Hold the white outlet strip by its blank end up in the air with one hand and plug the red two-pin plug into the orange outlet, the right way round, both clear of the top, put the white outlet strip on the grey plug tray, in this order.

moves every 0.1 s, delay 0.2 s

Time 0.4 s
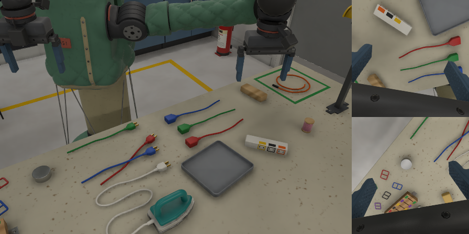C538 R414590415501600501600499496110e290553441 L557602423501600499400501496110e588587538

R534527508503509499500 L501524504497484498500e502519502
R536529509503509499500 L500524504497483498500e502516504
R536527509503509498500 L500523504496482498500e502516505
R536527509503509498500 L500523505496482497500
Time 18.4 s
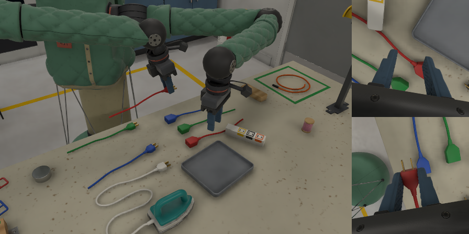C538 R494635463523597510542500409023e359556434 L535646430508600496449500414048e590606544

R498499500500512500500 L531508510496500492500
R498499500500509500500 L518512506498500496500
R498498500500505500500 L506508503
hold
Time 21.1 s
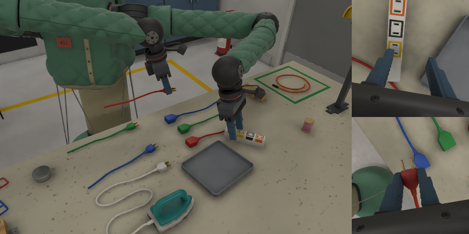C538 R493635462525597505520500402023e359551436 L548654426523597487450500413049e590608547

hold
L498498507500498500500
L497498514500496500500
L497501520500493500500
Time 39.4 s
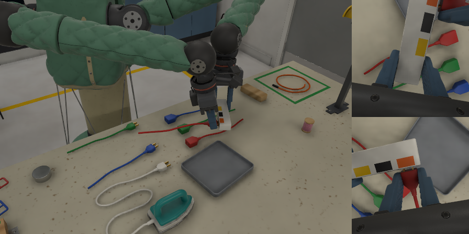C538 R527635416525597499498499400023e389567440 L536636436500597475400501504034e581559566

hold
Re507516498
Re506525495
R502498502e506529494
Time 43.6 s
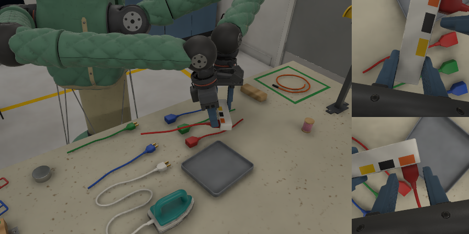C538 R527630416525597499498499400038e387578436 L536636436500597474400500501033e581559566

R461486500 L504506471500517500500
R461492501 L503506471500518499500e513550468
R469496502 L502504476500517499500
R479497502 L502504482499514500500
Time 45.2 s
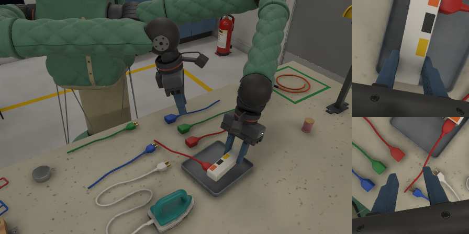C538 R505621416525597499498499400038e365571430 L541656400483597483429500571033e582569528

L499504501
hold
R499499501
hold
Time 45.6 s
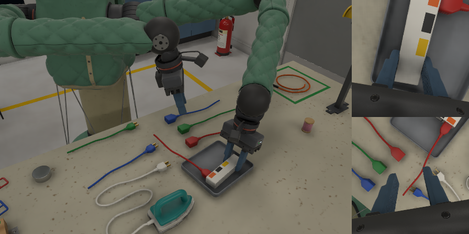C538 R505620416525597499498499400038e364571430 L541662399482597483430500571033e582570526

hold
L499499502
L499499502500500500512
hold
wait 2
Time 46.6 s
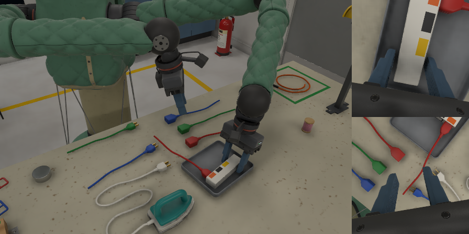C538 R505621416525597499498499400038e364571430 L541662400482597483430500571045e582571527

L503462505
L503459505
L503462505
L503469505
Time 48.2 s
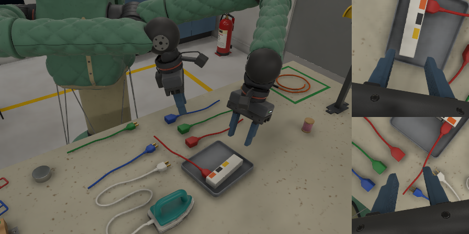C538 R505620416525597499498499400038e364571430 L544638402482597483430500571045e583567534

hold
hold
hold
hold
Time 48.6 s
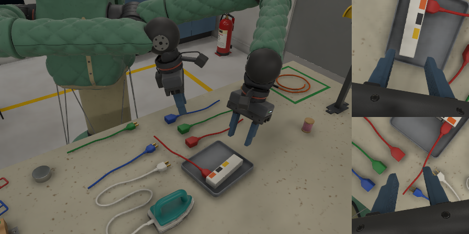C538 R505620416525597499498499400038e364571430 L544638402482597483430500571045e583567534

done
